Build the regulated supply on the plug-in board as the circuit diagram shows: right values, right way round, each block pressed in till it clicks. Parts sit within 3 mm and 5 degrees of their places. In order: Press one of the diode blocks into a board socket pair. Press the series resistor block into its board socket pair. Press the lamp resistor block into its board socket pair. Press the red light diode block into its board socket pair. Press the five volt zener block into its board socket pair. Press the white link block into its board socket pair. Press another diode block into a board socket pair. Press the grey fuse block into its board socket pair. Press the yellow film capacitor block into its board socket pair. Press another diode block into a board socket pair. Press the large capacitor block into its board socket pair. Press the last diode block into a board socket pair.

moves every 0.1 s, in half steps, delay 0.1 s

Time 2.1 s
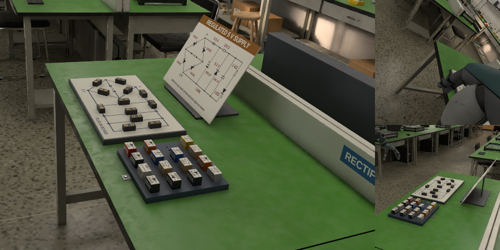C526 R362620568499600500519500598096t515488623i521606624m504606625e345539457

hold
Rm500498500
Ri498500500m500481499
Ri496500500m500456485
Ri495500500m501446462
Rm502461457
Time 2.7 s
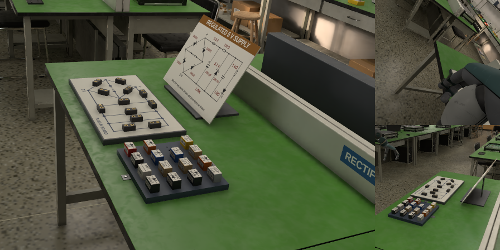C526 R362620568499600500519500598085t515488623i518605624m504571616e345539457

Ri498500500m502484470
Rm501496488
Rm500499493
Rt500501500i500499500
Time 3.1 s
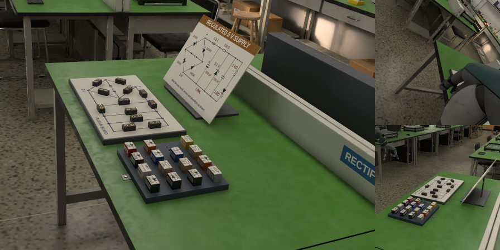C526 R362620568499600500519500598072t515488623i516605624m506544578e345539457

R513502502500504500500t500512501i500489501m500500497
R532504502500508500500t500513501i500487501
R564510495500516500500t500514501i500486501
R596518480499526497500t500513500i500486500
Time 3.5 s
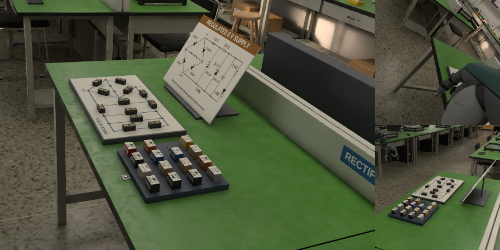C526 R367621568500600500524500597054t515500624i516593625m506544574e345539458

R615524462499532497500t500513500i500487500
R620526448499534497500t500513500i500488500
R616526438499536497500t500511500i500489500
R614526432499536497500t500509500i500495500
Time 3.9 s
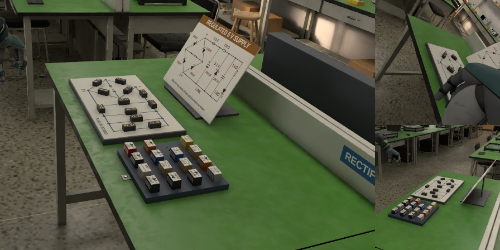C526 R389626560500600500545500589030t515515625i516577625m506544574e342539460

R615528433498534496500t500498500
R620526441498532496500t501511498i501486497m500500498
R622526447497532498500t500503500i500497500m500499500
R622526447497530498500t501517497i501486497m500500499
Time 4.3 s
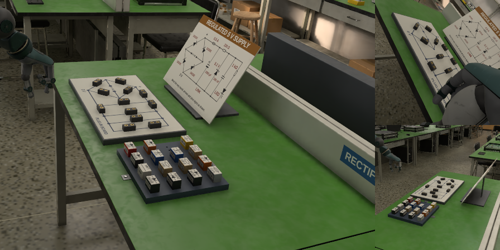C526 R415632547501600499568500573015t516525624i516566624m506543573e343538468

R622528447498528496500t499498500i499505501m500500501
R622526447498526496500t499496501
R621526446498524496500
R619526445498524496500
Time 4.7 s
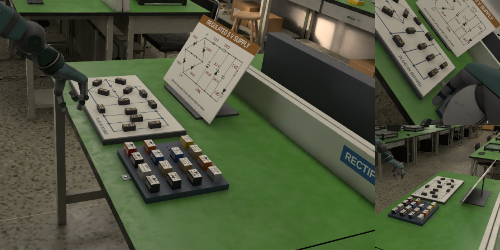C526 R436637538502600497579501561017t515525624i515569625m506543574e351538475

R621526446498522496500
R620528448497520498500
R617528448497518498500
R615526447498518496500
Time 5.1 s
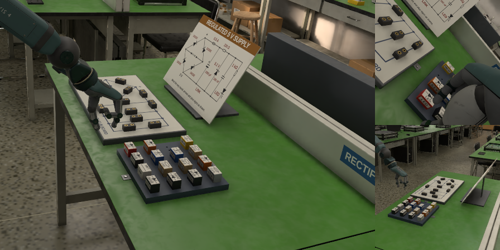C526 R461643528502600495588501548019t515523625i515570625m506543574e367540482

R598522455499514497500
R573518467499510497500
R542512480
R517504490
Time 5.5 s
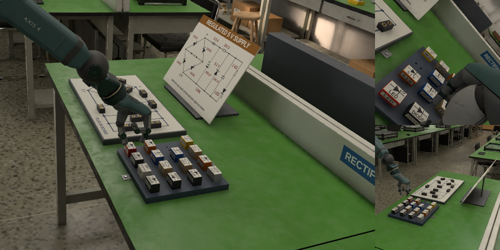C526 R478647520502600494592500540019t515523625i515570625m506543574e382545484

R503500495
hold
R501500498500500500500
R502506501
R501516506
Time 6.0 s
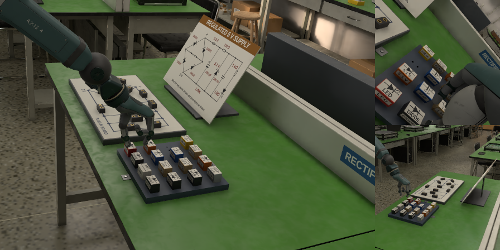C526 R480647519503600494592500540019t515523625i515570625m506543574e383546484

R502528508500498500500
R502538508
R503542507
R501540503t501503500
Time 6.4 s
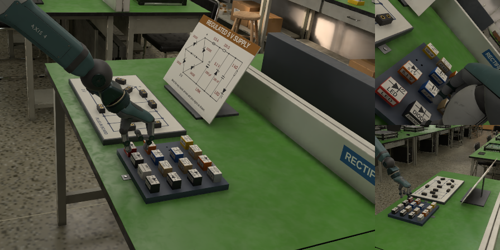C526 R480653521503600494592500540019t515523625i515570625m506543574e386548486

R500532500t501507500i500496500
R500522500t500507500
R500512500t500506500i500496500
R500504500t500505500i500496500
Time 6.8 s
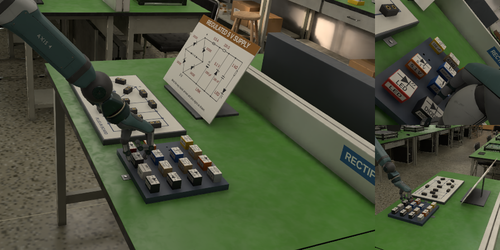C526 R480660521503600494591500540012t515529625i515568625m506543574e390550487

Rt500501500i499500500
Rt501516494i502485495m500500498
Rt503531486i505470487m500500497
Rt505539479i507462480m500500497
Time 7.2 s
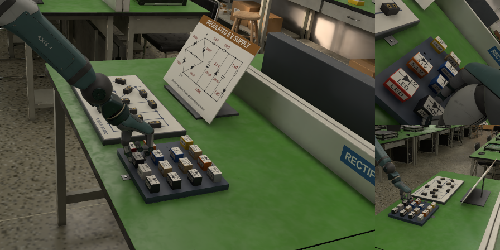C526 R480660521503600494591500540008t515532624i515565625m506543573e390550487

Rt505538481m500500497
R502494501m500500497
R502482501m500500497
R500462500m500500497
